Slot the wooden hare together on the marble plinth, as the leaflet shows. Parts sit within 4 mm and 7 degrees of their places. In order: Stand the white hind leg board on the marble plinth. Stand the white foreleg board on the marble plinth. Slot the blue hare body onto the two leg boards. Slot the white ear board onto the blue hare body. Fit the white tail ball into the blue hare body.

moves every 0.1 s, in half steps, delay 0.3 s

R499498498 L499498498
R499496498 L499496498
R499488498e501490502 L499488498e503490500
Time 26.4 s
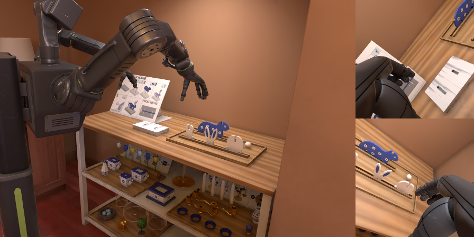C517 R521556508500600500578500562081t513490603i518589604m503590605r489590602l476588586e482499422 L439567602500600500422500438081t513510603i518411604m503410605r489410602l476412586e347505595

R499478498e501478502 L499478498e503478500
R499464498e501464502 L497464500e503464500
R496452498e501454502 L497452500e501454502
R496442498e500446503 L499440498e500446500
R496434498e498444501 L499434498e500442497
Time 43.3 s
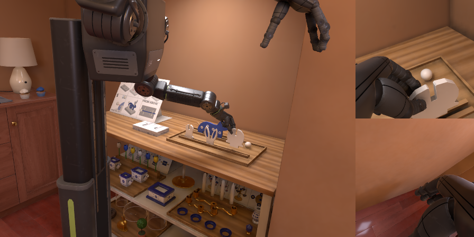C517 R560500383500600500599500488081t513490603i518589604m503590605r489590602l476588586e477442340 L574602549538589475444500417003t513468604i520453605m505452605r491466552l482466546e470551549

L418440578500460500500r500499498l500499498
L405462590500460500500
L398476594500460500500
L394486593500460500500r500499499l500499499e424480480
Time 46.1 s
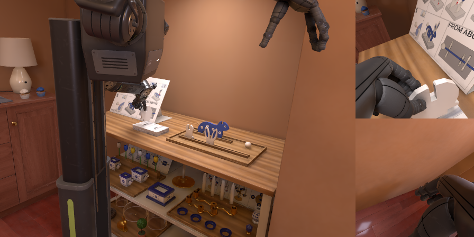C517 R559500383500600500599500488081t513490603i518589604m503590605r489590602l476588586e477442340 L458602619529589535578498438003t513468604i520453605m505452605r492464547l482465543e428542525

hold
hold
hold
hold
L502500499
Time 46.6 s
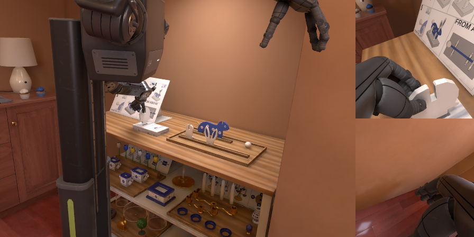C517 R559500383500600500599500488081t513490603i518589604m503590605r489590602l476588586e477442340 L457604619528589536580499440003t513468604i520453605m505452605r492464547l482465543e430544525

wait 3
L500502500
L502504499504498501500
L506508500509498504500
L506512498509498504500
L504514499
L502514499504500501500
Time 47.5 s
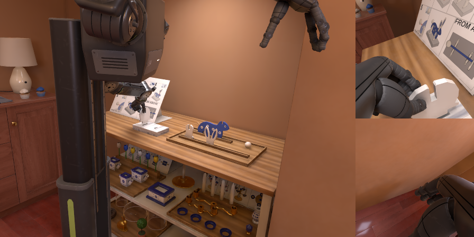C517 R559500383500600500599500488081t513490603i518589604m503590605r489590602l476588586e477442340 L457604619528589536580499441003t513468604i520453605m505452605r492464547l482465543e430544525

L500514500
L499514498
L499514498
L499514498
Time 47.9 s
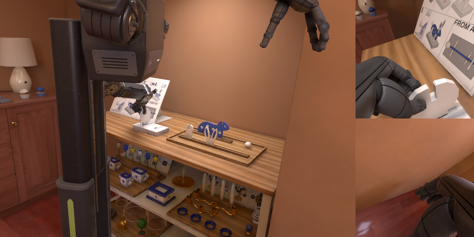C517 R560500383500600500599500488081t513490603i518589604m503590605r489590602l476588586e477442340 L458606619526588540581503441003t513468604i520453605m505452605r492464547l482465543e432547523

L500516500
L501498502
hold
hold
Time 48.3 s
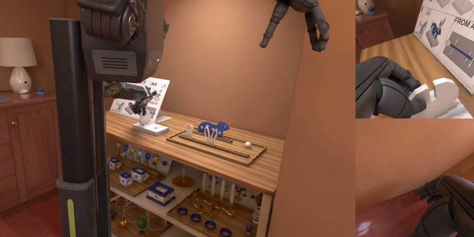C517 R559500383500600500599500488081t513490603i518589604m503590605r489590602l476588586e477442340 L458608619526587541581503441003t513468604i520453605m505452605r492464547l482465543e433548523

hold
hold
hold
hold
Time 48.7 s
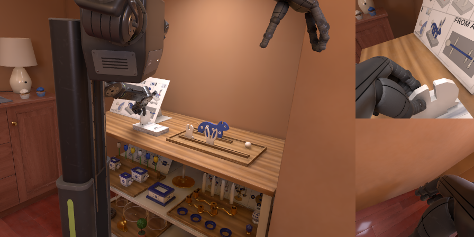C517 R559500383500600500599500488081t513490603i518589604m503590605r489590602l476588586e477442340 L458608619526587541581503441003t513468604i520453605m505452605r492464547l482465543e433548523

L499500498
L500504500498498499500
L500508500
L500512500
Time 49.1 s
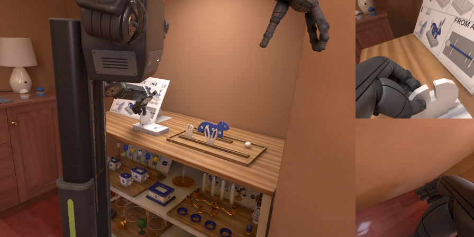C517 R559500383500600500599500488081t513490603i518589604m503590605r489590602l476588586e477442340 L458608619526587541581503441003t513468604i520453605m505452605r492464547l482465543e433548523

L499512498500500500500
L499510498
hold
L500502500
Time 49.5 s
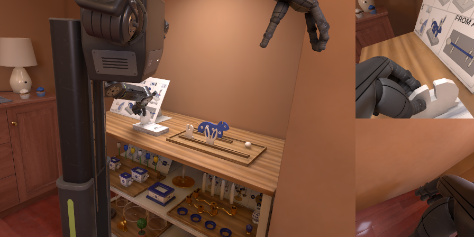C517 R559500383500600500599500488081t513490603i518589604m503590605r489590602l476588586e477442340 L458609619526588540581502442003t513468604i520453605m505452605r492464547l482465543e434548523

hold
Lt501485494i498510496
hold
Lt501490497i499506498m500505498
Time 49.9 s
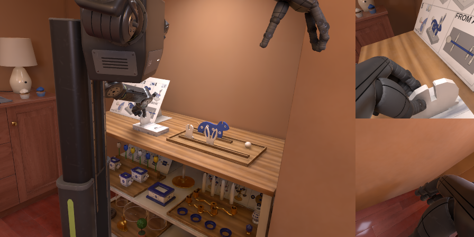C517 R559500383500600500599500488081t513490603i518589604m503590605r489590602l476588586e477442340 L458610619526588540581503442003t513468604i520453605m505452605r492464547l482465543e434549523

L499498498t500498500i500501500m500501500
Lt500501500i500499500m500499500
Li500498500m500498500
L497492497t500501499i500498499m500498499
L493474490t500502500i500497500m500497500
